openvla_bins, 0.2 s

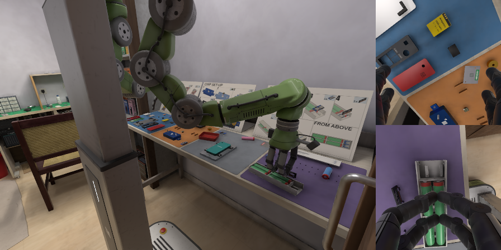R 308 152 580, 3 95 32, -82 21 -54, 0, tips 18 -7 146, 18 5 146, -18 7 146, -18 -5 146. L -161 -128 1187, 5 94 34, 99 -10 12, 126, tips 18 74 147, 18 -74 147, -18 -74 147, -18 74 147. Base. Camera 409, -6 -94 -34

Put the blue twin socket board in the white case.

128 124 126 130 129 123 1 128 128 128 128 128 128 128 128 128 128 127 128 127 128 128 128 128 128 255 128 128 128 128 128 128 128 128 128 128 128 128 128 128 128
